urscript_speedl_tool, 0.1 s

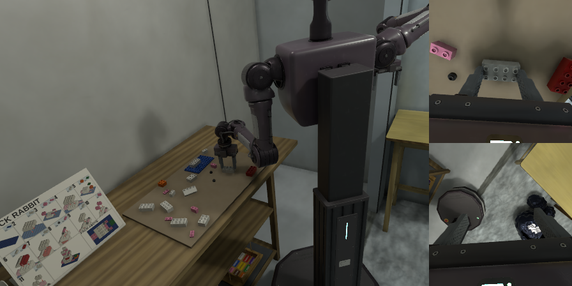R 766 565 1458, 0 100 0, 99 0 15, 110. L -56 821 1312, 0 100 0, 94 0 -33, 57. Base. Camera 864, -7 46 89, 99 15 0

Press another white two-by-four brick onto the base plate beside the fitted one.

speedl(in_tool([0.000, 0.000, 0.000, 0.00, 0.00, 0.00]), a=5) # right
rq_move(0) # right
speedl(in_tool([-0.006, -0.006, -0.113, 0.00, 0.00, 0.00]), a=5) # left
rq_move(149) # left
set_base([0.000, 0.000, 0.00])
